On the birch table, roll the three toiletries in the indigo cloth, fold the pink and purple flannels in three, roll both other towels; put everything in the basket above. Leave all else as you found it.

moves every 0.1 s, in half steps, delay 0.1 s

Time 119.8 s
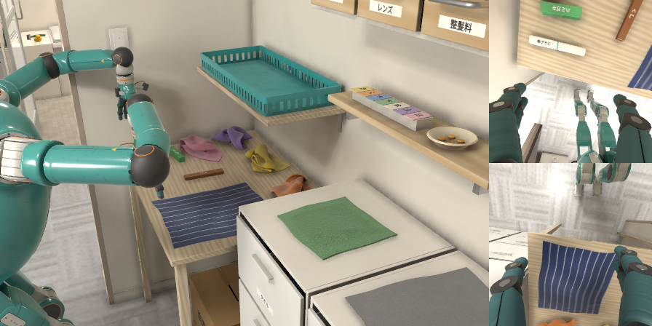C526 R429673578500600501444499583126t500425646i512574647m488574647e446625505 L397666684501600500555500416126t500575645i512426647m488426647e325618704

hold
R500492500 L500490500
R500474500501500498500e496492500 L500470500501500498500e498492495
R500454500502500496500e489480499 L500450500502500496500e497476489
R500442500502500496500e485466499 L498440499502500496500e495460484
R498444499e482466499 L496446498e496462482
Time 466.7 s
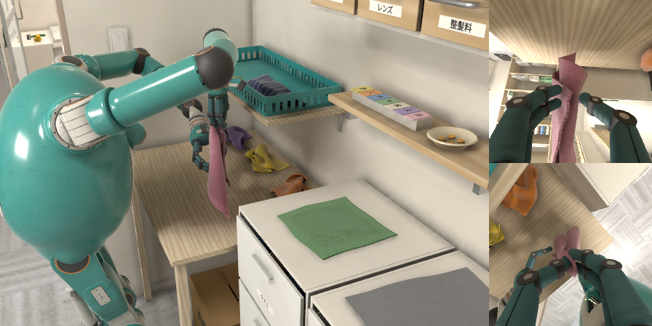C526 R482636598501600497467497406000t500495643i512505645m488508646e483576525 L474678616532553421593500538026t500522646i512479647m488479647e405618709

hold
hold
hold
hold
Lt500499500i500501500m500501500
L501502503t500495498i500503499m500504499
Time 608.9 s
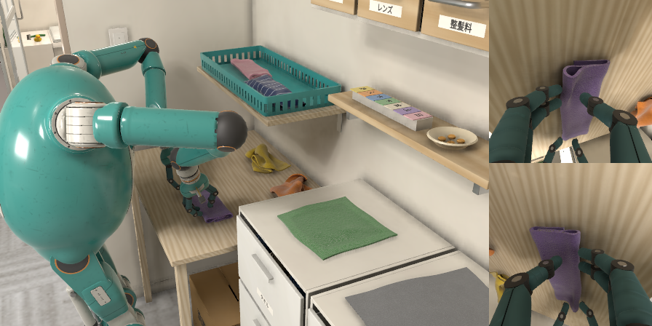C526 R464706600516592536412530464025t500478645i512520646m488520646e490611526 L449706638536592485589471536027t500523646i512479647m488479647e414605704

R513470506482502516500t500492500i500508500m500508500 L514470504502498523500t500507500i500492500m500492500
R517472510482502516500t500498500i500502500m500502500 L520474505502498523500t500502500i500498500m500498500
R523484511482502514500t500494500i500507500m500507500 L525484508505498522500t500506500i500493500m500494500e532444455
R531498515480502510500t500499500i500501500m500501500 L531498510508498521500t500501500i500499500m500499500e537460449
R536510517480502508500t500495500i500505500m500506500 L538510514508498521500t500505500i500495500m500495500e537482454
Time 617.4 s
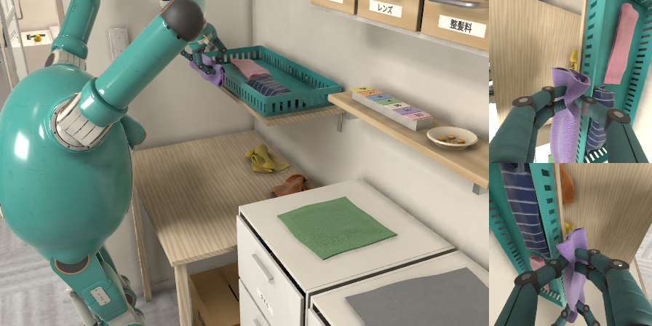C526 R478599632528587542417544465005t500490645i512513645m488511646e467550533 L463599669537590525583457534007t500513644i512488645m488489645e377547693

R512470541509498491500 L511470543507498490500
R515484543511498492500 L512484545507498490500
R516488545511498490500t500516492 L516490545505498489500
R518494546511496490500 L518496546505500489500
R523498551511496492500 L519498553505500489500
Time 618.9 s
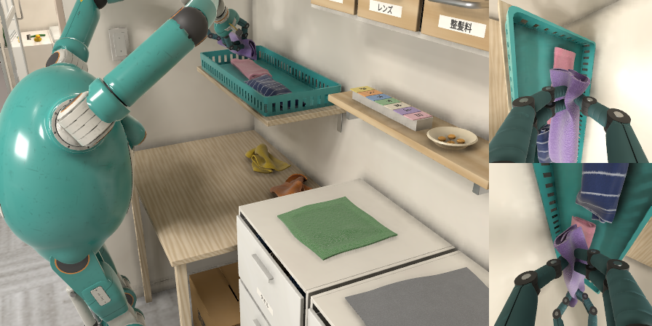C526 R500593677541564565434570472005t500490645i512513645m488511646e468562565 L484594714561571536566430527007t500513644i512489644m488490645e375560705

R541512553507496494500 L543510554502500492500
R547516555507498494500e490542557 L545518555502500492500
R549520554505498494500e484546561 L547524555502502492500
R545522550506498492500e482552560 L544524552502502492500
R539522543505498494500e481554555 L538522542502502492500
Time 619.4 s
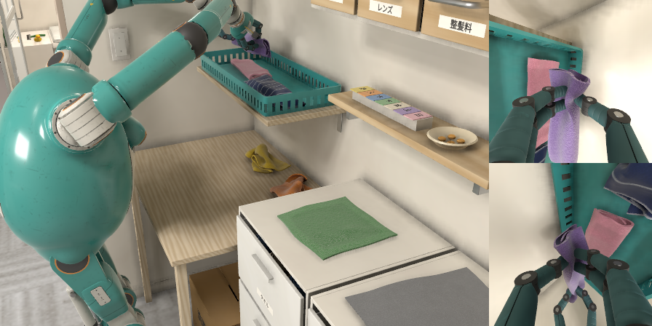C526 R512599692542559569438574474005t500490645i512513645m488511646e465575581 L497599729566566536561425525007t500513644i512489644m488490644e384565706

R527512531505498494500e481542540 L528514529502502492500
R518514518505498494500e492528523 L517514519501500494500
R510500507e495508506 L507500508
Re499502502
hold
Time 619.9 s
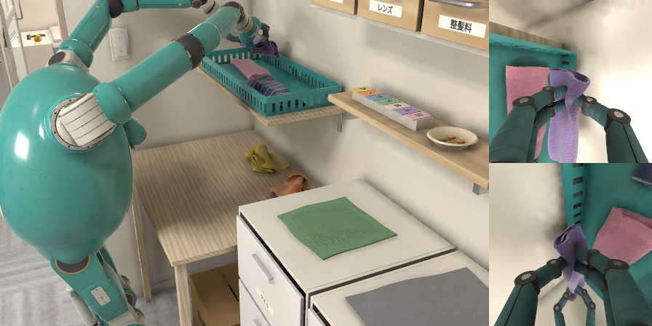C526 R517601697543555572442578476005t500490645i512513645m488511645e462582587 L501601734569563536558422524007t500513644i512489644m488490644e387567706

hold
L499500502
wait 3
R500500500
R500502500
R502512501503498499500 L507512503501500498500
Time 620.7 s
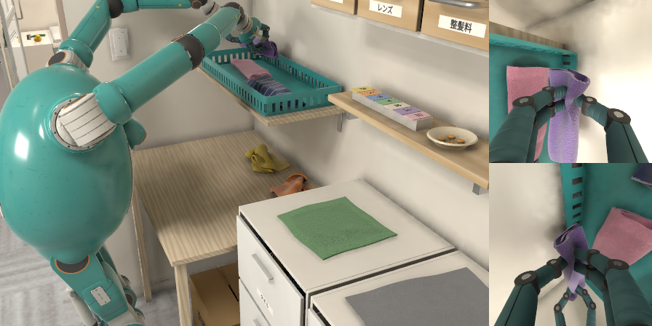C526 R517601697543555572442578476005t500490645i512513645m488511645e462582587 L501601734569563536558422524007t500513644i512489644m488490644e386567706

R503524504504496497500 L513524506502502496500
R505536504504496495500 L516538508502502496500
R504540502506496496500 L515540510502500496500
R502538501502500501500 L508538506501500498500
R500532500496502503500 L502530501499502502500
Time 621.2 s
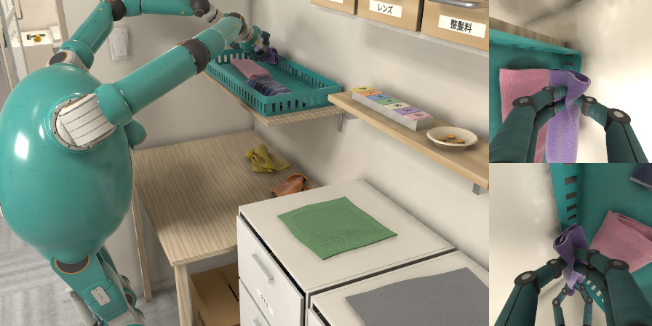C526 R517608697542551575444580477005t500490645i512512645m488511645e466584584 L504608736571561536556421523006t500513644i512489644m488490644e389570707

R496526500496502503500 L497526501e504502500
R496524500496504503500 L496524500496502503500
R493518497494506504500 L493520497496502505500
R489514495491506505500 L488516497495502506500
R485510495490506506500 L485514495494502508500
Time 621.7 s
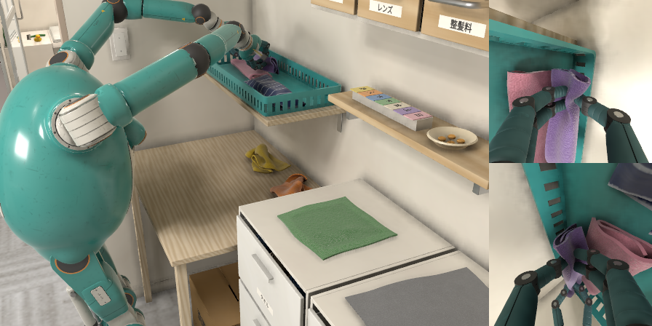C526 R516616697543556570440577476005t500490645i512513645m488511646e465586585 L504616735569564533560423524006t500513644i512489644m488490644e389572708

R481510493490506506500 L481514493496502509500
R479510492490508506500 L479514492496502509500
R479512492490508506500 L480512491494502508500
R479512492489506508500 L481510493491502509500i500508497
R481508493491506509500 L483510494491504509500m500508497
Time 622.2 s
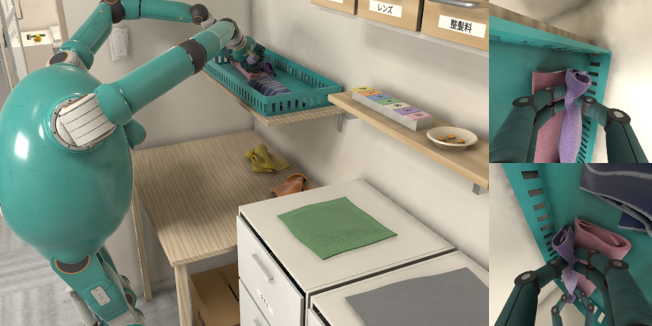C526 R511619695544564563435571473005t500490645i512513645m488511646e463585587 L499619733565570529565429526007t500513644i512489645m488489645e387572709

R485502495495504506500t500514493m500491497e492488503 L486504496
R489500495i500490497e497484496 L491498496499500502500i500509497
R493496497t500510495i500492498m500493498e501488494 L491494496
R495494497t500501498i500498499m500499499 L493494497
R493494497t500494500i500502501m500504501 L492496498t500491496i500506498m500506498
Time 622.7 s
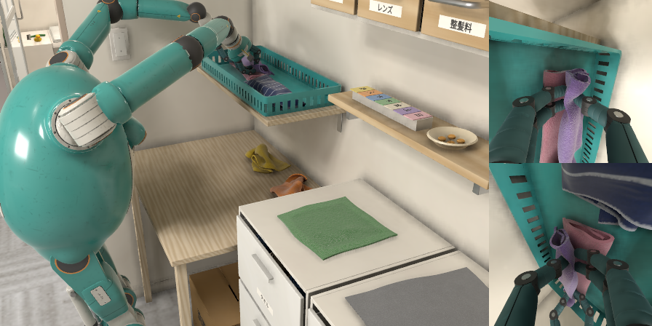C526 R507620694543569559431567472005t500490645i512513646m488511646e462582587 L495620732562574526569433528007t500512644i512489645m488489645e384572710

R493490497 L492492498t500499499i500499500m500499500
R489490495498500499500t500490501i500507501m500508501 L489490495499500502500t500507501i500493501m500492501
R486492493497502501500t500493500i500505500m500505500 L486490491i500494501m500493501
R484488492t500491500i500508500m500508500 L484488492499500502500t500512501i500489501m500488501
R481484493497500501500t500498500i500503500m500502500 L481486493t500506501i500495501m500494501
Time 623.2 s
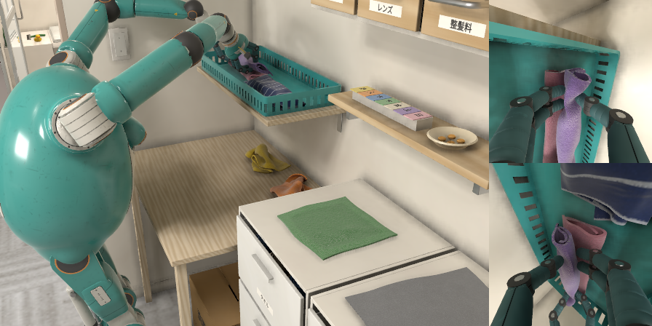C526 R505618692543569558431566472021t500480646i512518647m488518647e462579586 L492618731562575525569433528017t500517645i512483646m488484646e382571710

R484474492496500503500t500497500i500504500m500504500 L485474490499502502500t500505500i500495500m500495500
R486466493i500503500m500503500 L488462492498500504500t500502500i500497500m500498500
R488458492 L489458490498500504500i500498500
R488456488499500502500t500498500i500503500m500503500 L488458488t500502500i500497500m500498500e491480491
R491462472500500504500t500498500 L483462485499500502500m500498500
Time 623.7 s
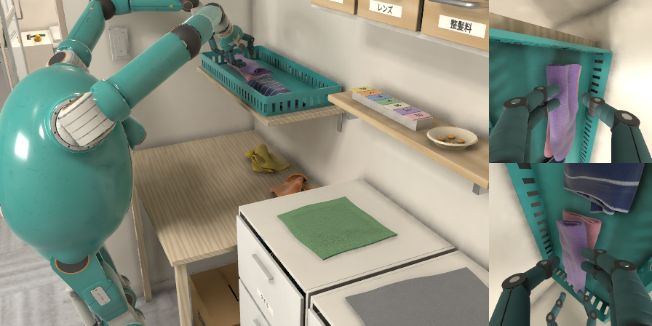C526 R500609690542571556430565471031t500475646i512524647m488524647e461573583 L488609728560576524571435529031t500525645i512476647m488477646e378567709

R490468455t500497500i500503500m500503500 L475468477500498504500t500503500i500497500m500497500
R494476437500500504500 L473476469502498505500
R499480428t500497500i500503500m500503500e527460424 L472478467503498504500t500503500i500497500m500497500
R500484436498498504500e519466432 L473484472501498503500i500498500
R499488451498498504500 L481490480500498504500
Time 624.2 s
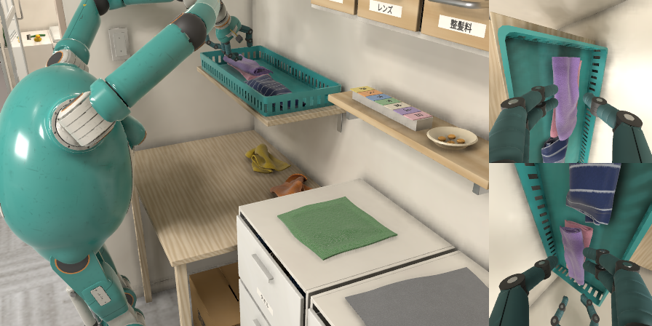C526 R499601675540572557428563471038t500472646i512527647m488527647e467562566 L481601721557578526572437529038t500528645i512473647m488473647e372564708

R500496476 L489496490
R501498494
hold
hold
hold
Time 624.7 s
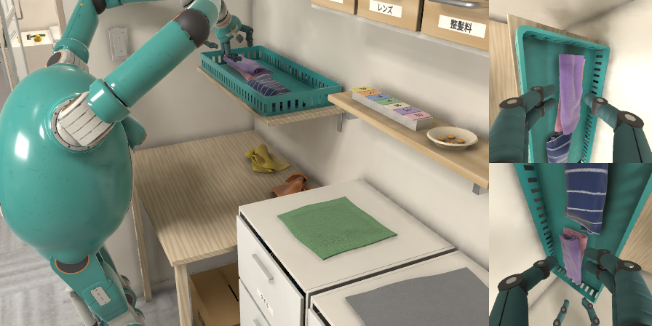C526 R499600670539573556427562470040t500471646i512528647m488528647e468561562 L478601719555579527573439530040t500529645i512472647m488472647e372564708

hold
L511504510496500505500
L523508522491502509500t500501500i500499500m500499500
L535514534490504511500
L543520545492502512500
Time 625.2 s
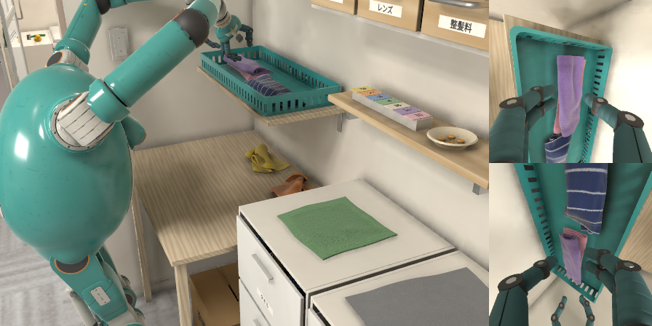C526 R499600670539573556427562470040t500471646i512528647m488528647e468561563 L483602723551583522577444532041t500530645i512471647m488472647e379564707

L547522551493502510500t500501500i500499500m500499500
L548520549491502509500t500501500i500499500m500499500
L537516539491502509500
L527510528493502510500m500499500
L513504515
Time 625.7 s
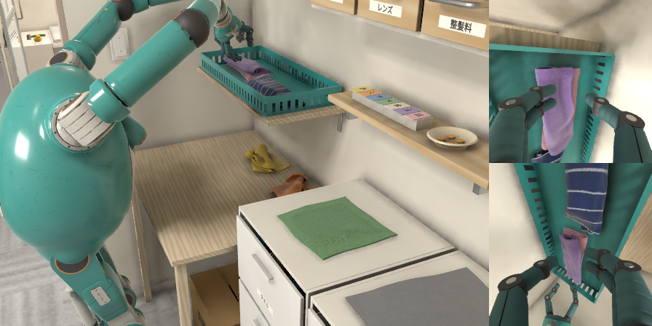C526 R499600670539573556427562470040t500471646i512528647m488528647e468561563 L493607735542590514583456534043t500531645i512471647m488471647e399570702

hold
R500500500
hold
hold
hold
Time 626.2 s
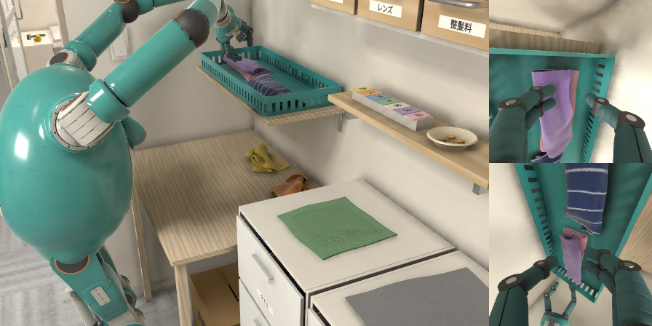C526 R499600670539573556427562470040t500471646i512528647m488528647e468562563 L494607735542590514583456534043t500531645i512471647m488470647e401570702

R506500487499500502500 L510498489497500501500
R512498470 L518498475495500502500t500499500i500501500m500501500
R520500449497502501500 L532500455496502505500
R526500437496502503500 L544498439496502505500
R530498432496502503500e515494441 L551498429495502502500
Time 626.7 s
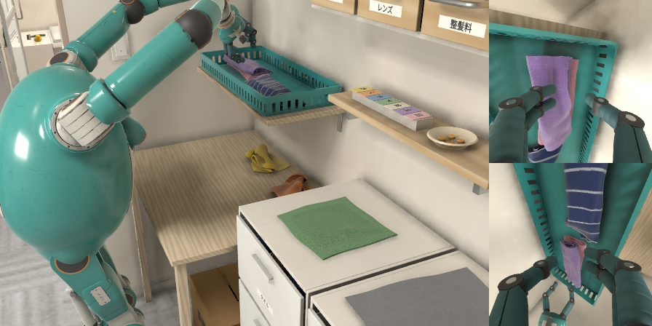C526 R503599660538574555426560470040t500471646i512528647m488528647e472561554 L501607726540591510584459535042t500530645i512471647m488471647e408571697

R529500434e512494442 L552498427495500502500
R520498449497502501500e508496455 L548498432496500505500t500496499i500503499m500503499
R514500465496502503500e506500474 L543500438496502505500t500500501i500501500m500501500
R508500484 L535504446t500500501
L529504454t500501500
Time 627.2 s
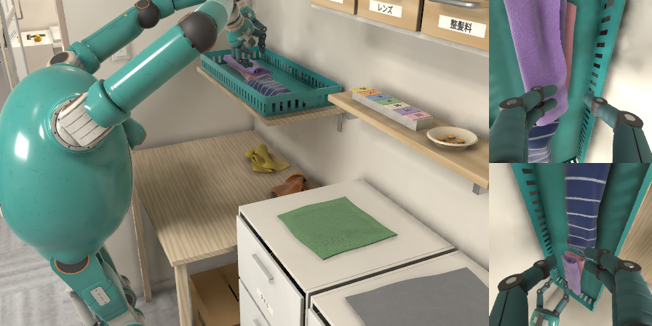C526 R508599648538576553425559470040t500471646i512528647m488528647e474560543 L513607708537593506586463535040t500529646i512472646m488472646e421573685

L524508458
L521514461
R501500498 L518516467
L513518477
L506520487
